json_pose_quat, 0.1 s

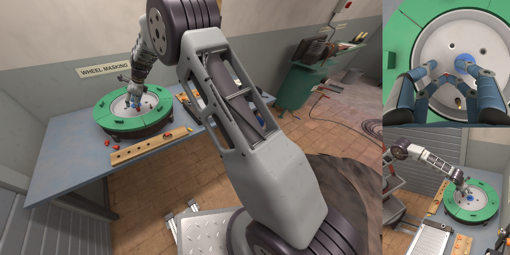R 924 433 133, 7 42 -90, 99 -17 -1, 34, tips 18 -25 147, 18 25 147, -18 9 147, -18 -5 146. Base. Camera 303 181 551, 69 -8 -72, -11 -99 0
{"arm": {"position": [0.924, 0.433, 0.133], "rotation": [0.143, -0.745, -0.630, -0.165], "gripper": 0.034, "thumb": [0.018, -0.025, 0.147], "index": [0.018, 0.025, 0.147], "middle": [-0.018, 0.009, 0.147], "ring": [-0.018, -0.005, 0.146]}, "base": [0.000, 0.000, 0.000]}

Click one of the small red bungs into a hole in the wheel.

{"arm": {"position": [0.924, 0.433, 0.127], "rotation": [0.144, -0.745, -0.630, -0.164], "middle": [-0.018, 0.008, 0.147], "ring": [-0.018, -0.006, 0.147]}}
